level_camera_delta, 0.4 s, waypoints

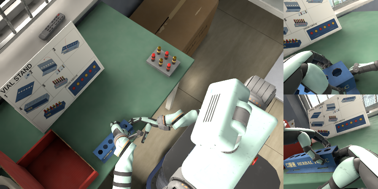R -16 1350 358, -67 38 -64, -70 -2 71, 81, tips 13 -11 103, 18 89 104, 3 91 105. L -70 1335 376, 28 91 32, 76 -1 -64, 51, tips 13 -7 104, 17 -70 105, 3 -71 105. Base. Camera 1367, 1 93 37, 100 -1 0

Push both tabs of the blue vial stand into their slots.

R499508497498499497492t500500500i500500500m491491501 L499503501501500501481t501489500i500508499m500505499 B500500500
